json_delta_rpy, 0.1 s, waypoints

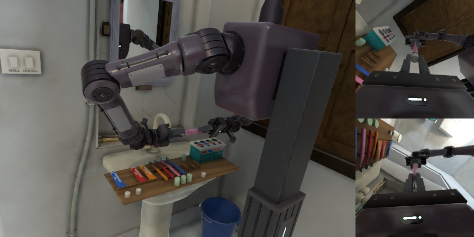R 324 -35 233, 7 100 -4, -55 7 83, 8. L 330 75 231, -6 -100 0, -55 3 83, 21. Base. Camera -432 693 623, 75 -58 -31, -58 -81 11

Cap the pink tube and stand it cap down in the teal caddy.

{"right": {"position": {"x": -0.5, "y": 2.3, "z": 0.3}, "rotation": {"roll": 1.3, "pitch": 14.0, "yaw": 0.2}, "grip": 0.07}, "left": {"position": {"x": -0.4, "y": -1.3, "z": -1.7}, "rotation": {"roll": -1.3, "pitch": -13.9, "yaw": -0.1}, "grip": 0.00}, "base": {"forward": 0.0, "left": -0.5, "turn_left": 0.0}}
